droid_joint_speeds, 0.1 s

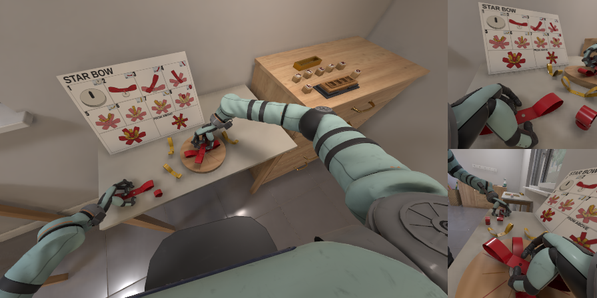R joints 68 37 -72 71 143 -68 -14, 463 -23 38, -54 18 -82, 32 95 0, 11, tips 15 22 91, 14 54 92, 5 38 53. L joints -16 53 -13 124 50 -30 64, 356 244 0, 15 -69 -71, -98 -21 0, 20, tips 13 -16 90, 14 -62 91, 5 -37 62. Torso joints 242. Base. Camera 130 -17 553, 52 -15 -84, -23 -97 3

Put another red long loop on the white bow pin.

[-0.05, -0.09, 0.09, -0.21, 0.20, -0.23, -0.14, 1.00, 0.000, 0.000, 0.000, 0.000, 0.000, 0.000, 0.000, 0.000, 0.000, 0.00, 0.00, 0.00, 0.00, 0.00, 0.00, 0.00, 0.74, 0.000, 0.000, 0.000, 0.000, 0.000, 0.000, 0.000, 0.000, 0.000, 0.000, 0.000, 0.000, 0.00]
